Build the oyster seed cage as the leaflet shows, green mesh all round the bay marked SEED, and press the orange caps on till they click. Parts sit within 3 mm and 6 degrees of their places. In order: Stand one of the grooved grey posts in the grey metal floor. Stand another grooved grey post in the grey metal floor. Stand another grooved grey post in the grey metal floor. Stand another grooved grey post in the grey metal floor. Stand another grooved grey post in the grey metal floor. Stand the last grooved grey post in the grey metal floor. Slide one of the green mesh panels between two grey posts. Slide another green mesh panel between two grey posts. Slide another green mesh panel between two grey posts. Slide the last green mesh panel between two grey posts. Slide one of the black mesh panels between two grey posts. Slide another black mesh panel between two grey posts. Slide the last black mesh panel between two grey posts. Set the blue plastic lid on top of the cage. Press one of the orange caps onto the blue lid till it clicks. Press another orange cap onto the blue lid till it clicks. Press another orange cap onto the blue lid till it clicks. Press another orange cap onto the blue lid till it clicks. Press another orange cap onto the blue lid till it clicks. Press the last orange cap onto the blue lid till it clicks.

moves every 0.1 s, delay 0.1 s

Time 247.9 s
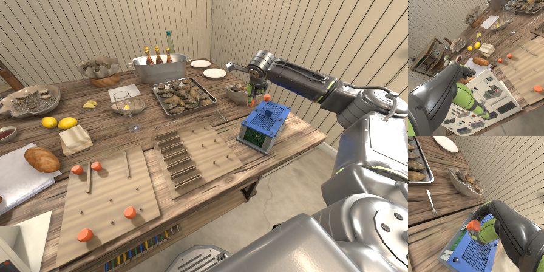C545 R557588400501600501545498589023t515528624i523565625m505567625r490543556l478542551e598548323 L374552264500600500542500409096t515512623i521394624m504394625r487393622l472396602e379548180

R526506510501508500500
R517509506500505499500
R508505503
R502501500
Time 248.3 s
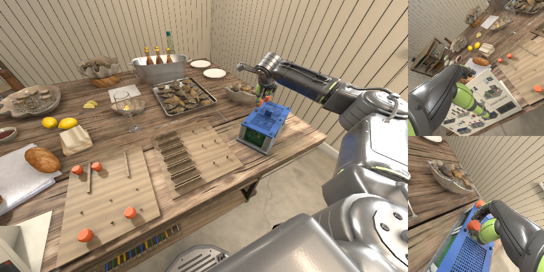C545 R568592404501600501555498584023t515528624i523565625m505567625r490543556l478542551e600549322 L374553264500600500542500409096t515512623i521394624m504394625r487393622l472396602e379548180

R500499499501500500500
hold
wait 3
R499499499
hold
